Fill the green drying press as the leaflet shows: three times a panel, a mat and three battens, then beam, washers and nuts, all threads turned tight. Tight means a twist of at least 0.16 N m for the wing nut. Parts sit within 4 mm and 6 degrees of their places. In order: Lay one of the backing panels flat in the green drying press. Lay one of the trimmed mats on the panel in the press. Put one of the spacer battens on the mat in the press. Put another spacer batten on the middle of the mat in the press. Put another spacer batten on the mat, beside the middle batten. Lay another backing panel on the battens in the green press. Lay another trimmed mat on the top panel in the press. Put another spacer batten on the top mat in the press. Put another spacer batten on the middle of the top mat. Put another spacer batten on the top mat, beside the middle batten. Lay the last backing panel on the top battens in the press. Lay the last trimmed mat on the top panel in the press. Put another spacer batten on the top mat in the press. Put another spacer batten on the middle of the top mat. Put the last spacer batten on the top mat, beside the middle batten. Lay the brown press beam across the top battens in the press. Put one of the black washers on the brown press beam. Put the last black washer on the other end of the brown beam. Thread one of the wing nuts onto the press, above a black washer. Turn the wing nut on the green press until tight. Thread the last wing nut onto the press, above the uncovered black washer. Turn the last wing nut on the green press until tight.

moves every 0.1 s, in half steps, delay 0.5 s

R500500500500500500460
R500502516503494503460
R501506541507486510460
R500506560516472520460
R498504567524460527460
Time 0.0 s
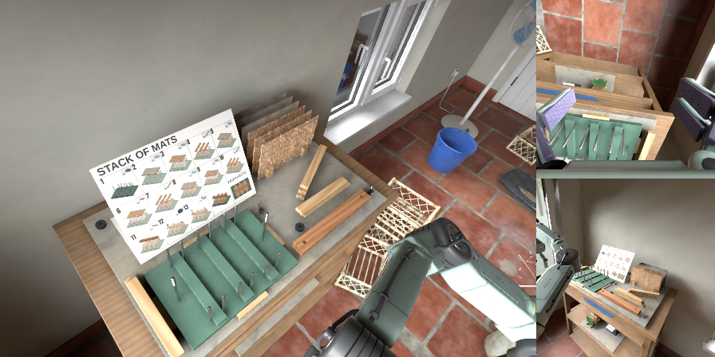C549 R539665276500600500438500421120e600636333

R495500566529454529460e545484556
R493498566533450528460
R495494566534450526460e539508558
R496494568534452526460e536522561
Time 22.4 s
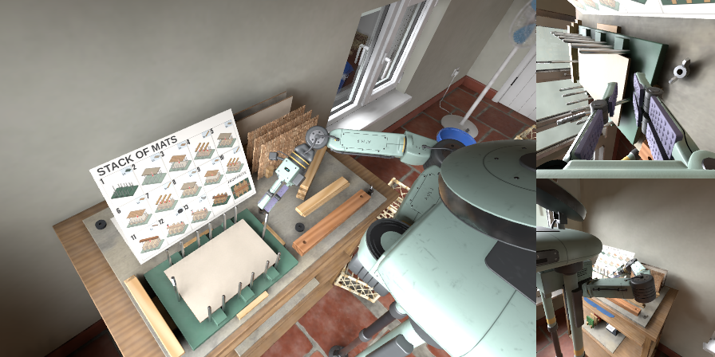C549 R521693402449565443525574562021e639652413

hold
hold
hold
B500498498
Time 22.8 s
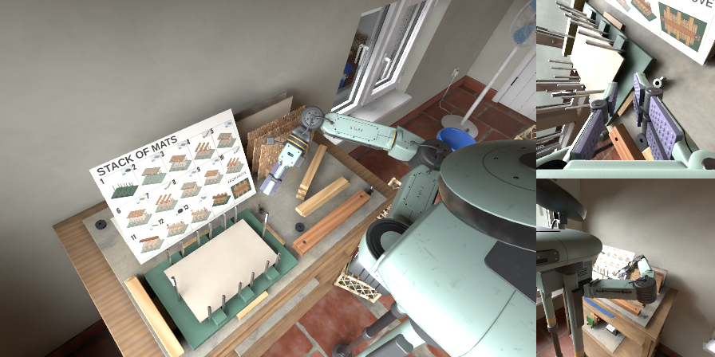C549 R522691410456566439506570571021e634656417

R500500500500498500500 B499492490
B497483480
B495475471
B494469463
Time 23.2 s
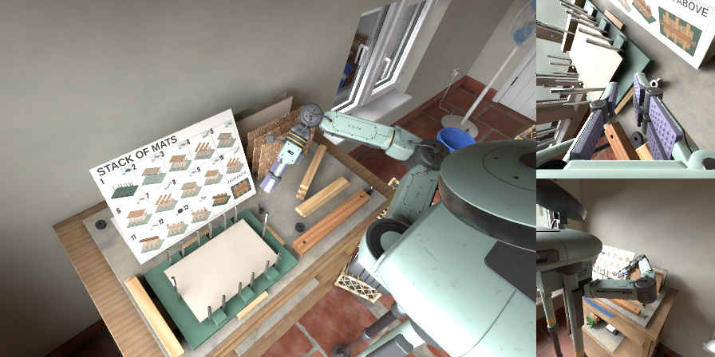C549 R522691410456566439505569572021e634656417

B493465458
B492464456
B492464457
B494468462
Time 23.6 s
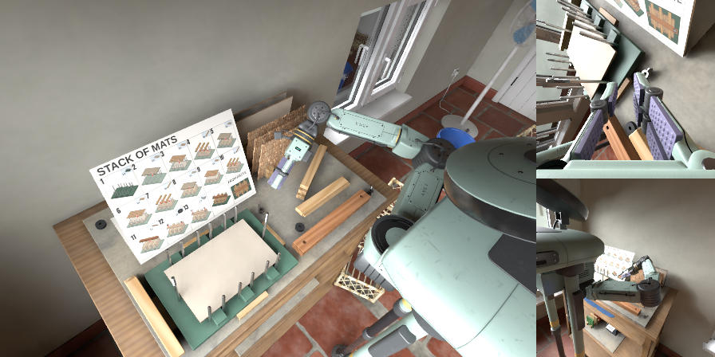C549 R534691419454566441508569572021e646656421

B495473467
B496481476
B498489486
hold
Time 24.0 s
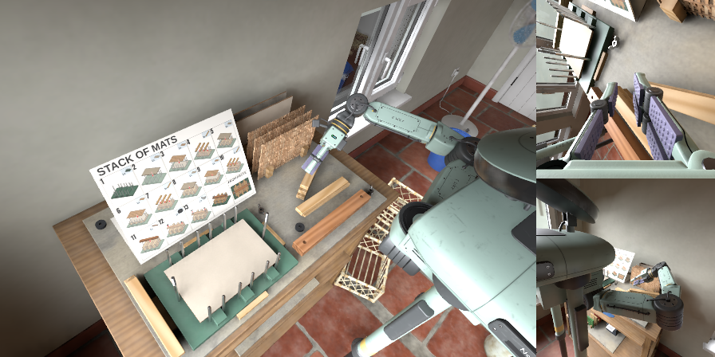C549 R564691437446566448517569570021e675657424

hold
hold
hold
hold
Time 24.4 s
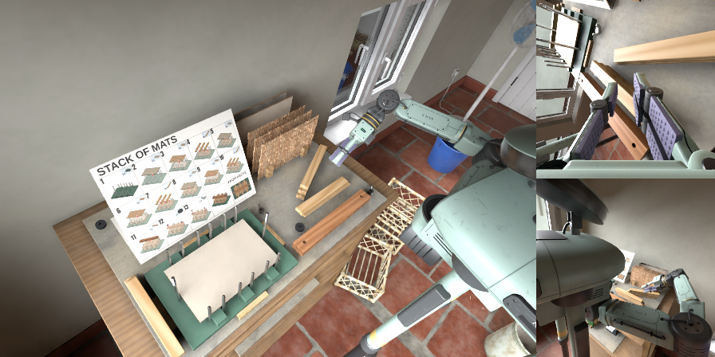C549 R583691446442566452523569568021e692657425

hold
hold
R499498511502492508500
R500498521505484517500
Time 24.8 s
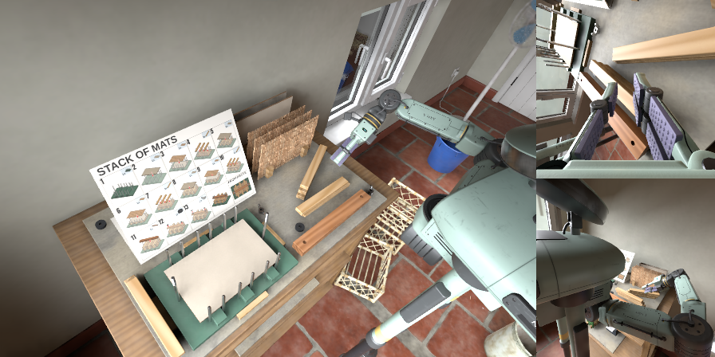C549 R582691446442566452523569569021e692657425

R499500535507478527500
R499502550513474532500
R502502566516466535500
R504504576517460539500
R511506570517456539500
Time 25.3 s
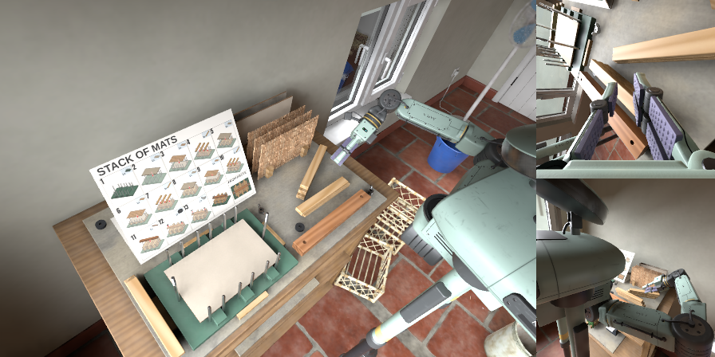C549 R582690448442565451517569570021e691660427

R516504558515456537500
R515502548511456539500
R513500546510458543500
R505496548507464548500
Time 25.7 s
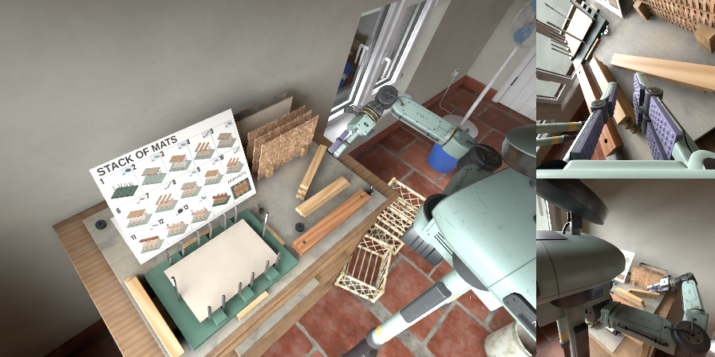C549 R582691460439555443484562577021e683674435

R493492550502474551500e424502534
R473486551499492554500e440498523
R456480552496510553500e454518513
R450478545493522548500
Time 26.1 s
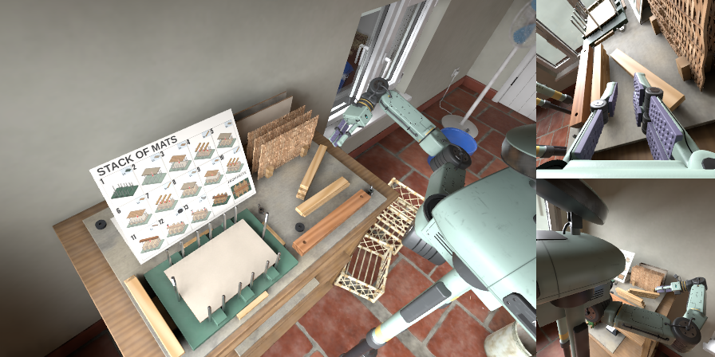C549 R586691472445543428444544570021e668684445

R448480535492526540500
R457484518495522526500
R467488507497516518500
R482492503498510507500
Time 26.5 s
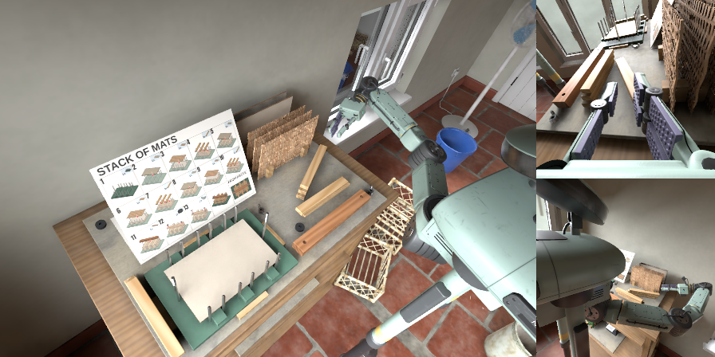C549 R582689483442522422423517562021e654686450

hold
hold
hold
hold
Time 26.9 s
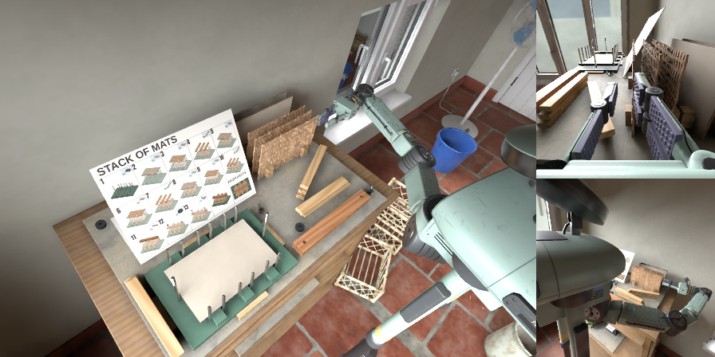C549 R572686489427502431431501573021e654694449

hold
R486502487
R472502475
R470502473
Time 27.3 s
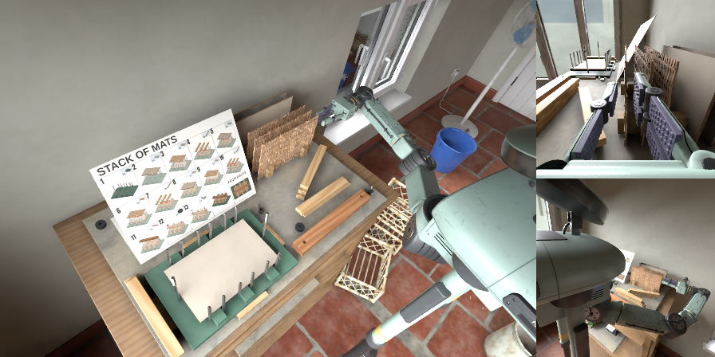C549 R571685489425500433433500575021e654694449

R475500478
R486500487
hold
R500500500
R500500500499500502479
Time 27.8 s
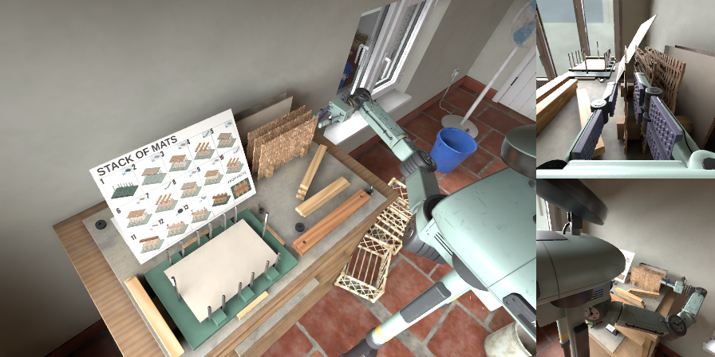C549 R566685485425500433433500575021e656696448

hold
R500500500500500500500
hold
hold
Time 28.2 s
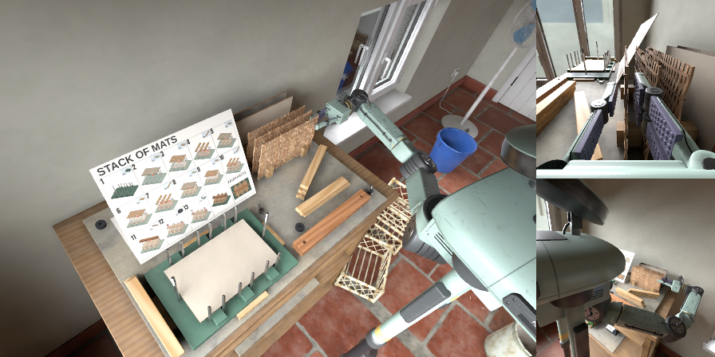C549 R565685484425500434434500575021e656697447

hold
hold
hold
R500496500
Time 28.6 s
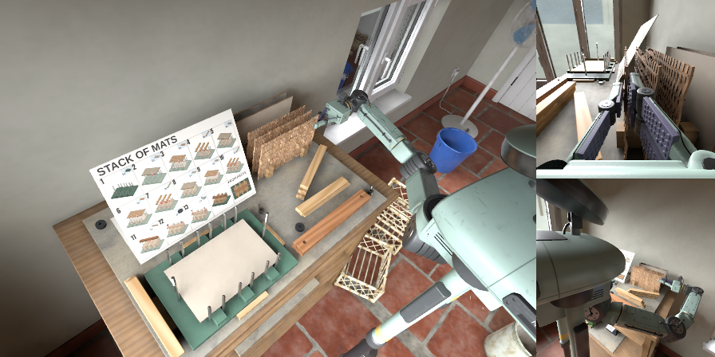C549 R565685484425500434434500575006e656698447

R500480500
R500460500
R500446500e504468505
R500442500
